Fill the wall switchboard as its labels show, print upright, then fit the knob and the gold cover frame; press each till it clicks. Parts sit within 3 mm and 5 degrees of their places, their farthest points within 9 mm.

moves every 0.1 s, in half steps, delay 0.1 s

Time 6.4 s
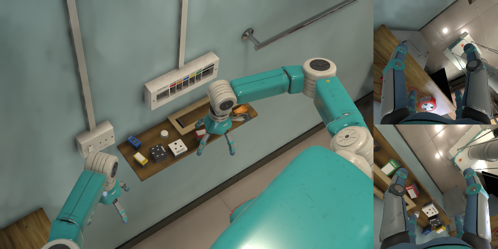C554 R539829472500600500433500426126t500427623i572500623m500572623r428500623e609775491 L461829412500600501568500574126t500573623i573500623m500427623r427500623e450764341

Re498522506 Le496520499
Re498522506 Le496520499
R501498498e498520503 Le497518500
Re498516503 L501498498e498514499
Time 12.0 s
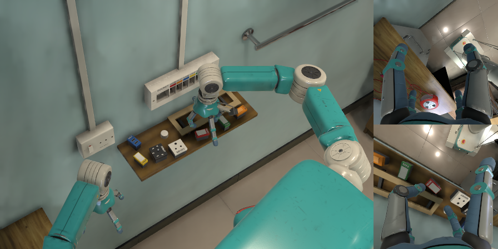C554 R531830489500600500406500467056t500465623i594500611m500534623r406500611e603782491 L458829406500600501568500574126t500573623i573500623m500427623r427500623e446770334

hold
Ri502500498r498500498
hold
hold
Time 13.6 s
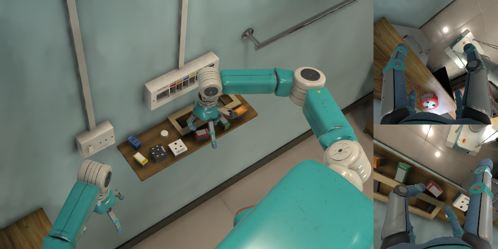C554 R531836490500600500406500467056t500465623i593500612m500534623r410500614e603784491 L458828405500600501568500574126t500573623i573500623m500427623r427500623e446770334

R501526502500498500500i503500497
R501528504i503500497
R499528504i502500498
R500524500
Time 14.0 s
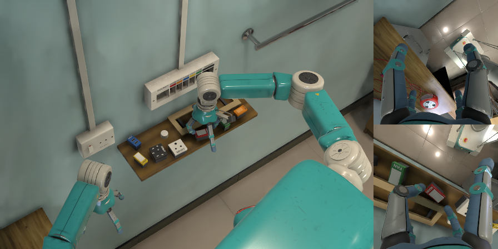C554 R531843491500600500406500466056t500465623i593500612m500534623r410500614e603788490 L458828405500600501568500574126t500573623i573500623m500427623r427500623e446770334

R502520499
R502514499i502500498
R502508501i504500496
R501504498
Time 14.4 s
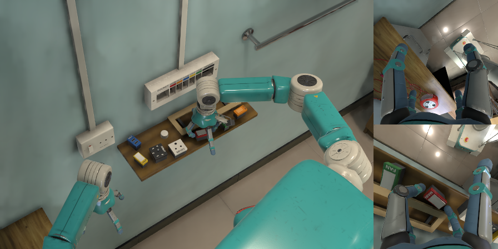C554 R531847491500600500406500466056t500465623i591500613m500534623r410500614e603790489 L458828405500600501568500574126t500573623i573500623m500427623r427500623e446770334

R501500498
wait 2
Rt500508500m500492500r494500495
Rt500512500m500489500
Rt500512500m500489500
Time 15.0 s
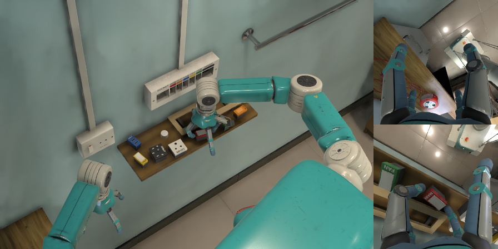C554 R531847491500600500406500466050t500469623i592500612m500531623r408500612e603790489 L458828405500600501568500574126t500573623i573500623m500427623r427500623e446770334

Rt500504499m500494499
Rt500512494i502500498m500481491r501500500
Rt500521488i499500500m500468481r504500503
Rt500525486i497500502m500464477r506500505
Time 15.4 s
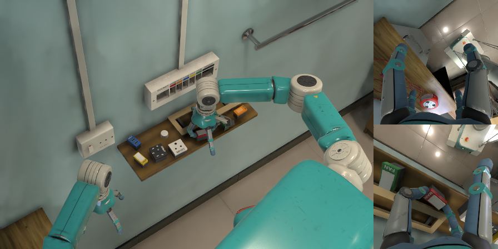C554 R531847491500600500406500466040t500473623i591500613m500526623r406500610e603790489 L458828405500600501568500574126t500573623i573500623m500427623r427500623e446770334

Rt500526486i497500503r505500504
Ri498500502m500465479r504500503
Ri499500501
Ri498500501r503500502
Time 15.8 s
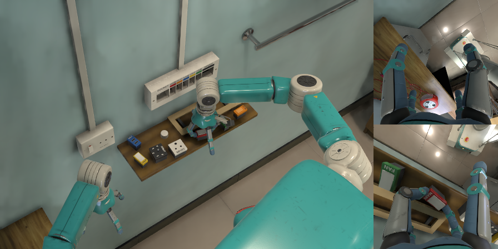C554 R531847491500600500406500466039t500474622i587500616m500526622r413500616e603790489 L458828405500600501568500574126t500573623i573500623m500427623r427500623e446770334

hold
hold
R501488496508508509500i497500502
R501480496518520516500i496500502r501500501
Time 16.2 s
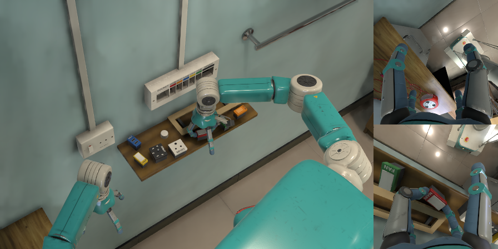C554 R531847491500600500406500466039t500474622i584500618m500526622r415500618e603790489 L458828405500600501568500574126t500573623i573500623m500427623r427500623e446770334

R504470495528530525500
R500462492532538532500
R498452487532540539500i497500501r500500499
R494444484533540543500
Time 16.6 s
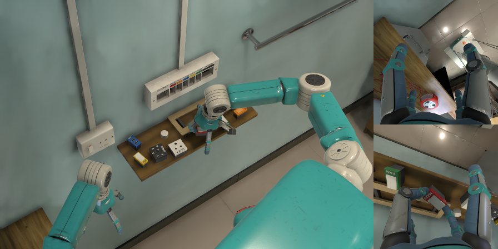C554 R530840490482595524402485489039t500474622i580500620m500526622r416500618e612790490 L458828405500600501568500574126t500573623i573500623m500427623r427500623e446770334

R489436480531540544500i496500502
R485432479528538548500
R481432478527534552500e487514496
R479434479524532553500
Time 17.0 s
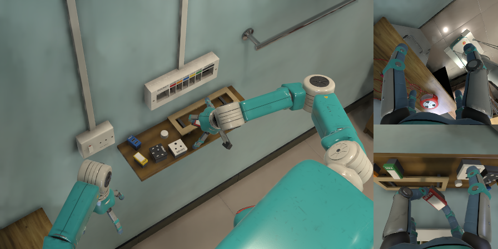C554 R527828487465580549410456507039t500474622i577500621m500526622r419500620e612792490 L458828405500600501568500574126t500573623i573500623m500427623r427500623e446770334

R474434482523528557500
R469436485522524559500
R466444494520522560500
R465452504519518562500e480530484
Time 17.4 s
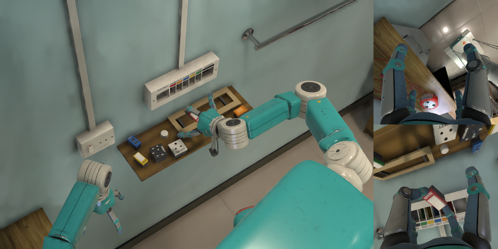C554 R520812484449546572444418513039t500474622i576500622m500526622r419500620e605799487 L458828405500600501568500574126t500573623i573500623m500427623r427500623e446770334

R469466512519514564500e494532484
R474480517518510561500e503536482
R483492516515506550500e506532485
R488496511512502537500
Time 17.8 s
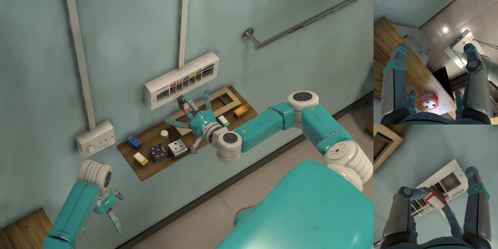C554 R514806487443511581487401505039t500474622i576500622m500526622r419500620e605806483 L458828405500600501568500574126t500573623i573500623m500427623r427500623e446770334

R494496507506500521500
hold
R502496499
hold
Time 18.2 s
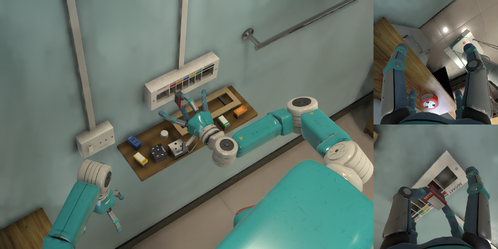C554 R512805489442501582500400501039t500474622i576500622m500526622r419500620e605808482 L458828405500600501568500574126t500573623i573500623m500427623r427500623e446770334

hold
R499498504
R496498507
R495496509500498500500
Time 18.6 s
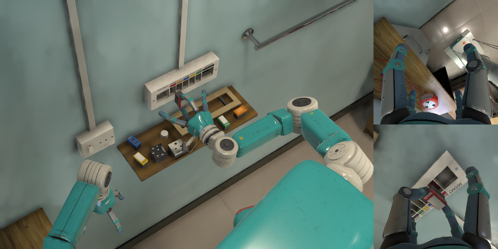C554 R512806489443501582500400501039t500474622i576500622m500526622r419500620e605808482 L458828405500600501568500574126t500573623i573500623m500427623r427500623e446770334

R494496507
R495498509
R495498509
R494498507
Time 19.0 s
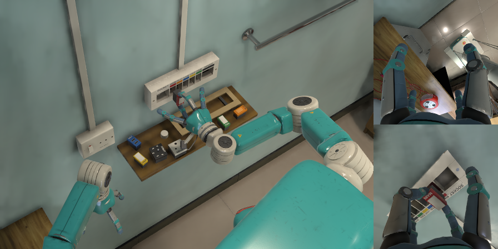C554 R511806491442501581500400501039t500474622i576500622m500526622r419500620e605807483 L458828405500600501568500574126t500573623i573500623m500427623r427500623e446770334

R494496507
R496496507
R495498509
R495498509
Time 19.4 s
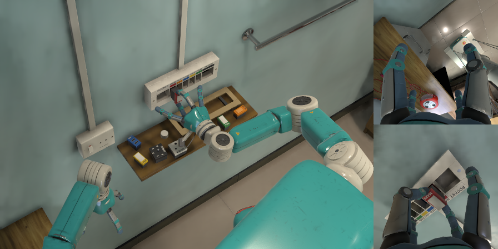C554 R509806493442501581500400501039t500474622i576500622m500526622r419500620e605807483 L458828405500600501568500574126t500573623i573500623m500427623r427500623e446770334

R494496507
R494496507
R496496507
R495496509
